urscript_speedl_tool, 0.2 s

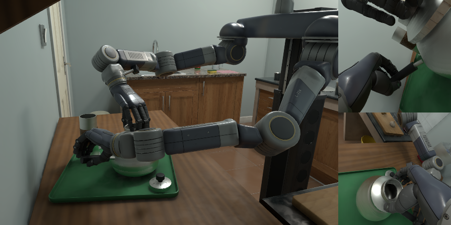R -104 273 737, 0 100 0, 77 -1 -64, 68, tips 15 4 125, 21 87 125, 4 87 126, -13 87 122, -27 83 111. L -221 329 634, -65 75 14, 48 55 -69, 16, tips 14 -31 124, 20 -61 125, 5 -63 125, -12 -56 122, -28 -59 110. Base. Camera 422, 1 29 96, 100 -2 0

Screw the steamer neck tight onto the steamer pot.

speedl(in_tool([0.004, -0.002, -0.002, 0.02, 0.02, -0.11]), a=5) # right
rq_move(94) # right
set_thumb([0.000, 0.012, 0.000]) # right
set_index([0.000, -0.017, 0.000]) # right
set_middle([0.000, -0.016, 0.000]) # right
set_ring([0.000, -0.015, 0.000]) # right
set_little([0.000, 0.000, 0.000]) # right
speedl(in_tool([0.000, 0.000, 0.000, 0.00, 0.00, 0.00]), a=5) # left
rq_move(252) # left
set_thumb([0.000, 0.000, 0.000]) # left
set_index([0.000, 0.000, 0.000]) # left
set_middle([0.000, 0.000, 0.000]) # left
set_ring([0.000, 0.000, 0.000]) # left
set_little([0.000, 0.000, 0.000]) # left
set_base([0.000, 0.000, 0.00])
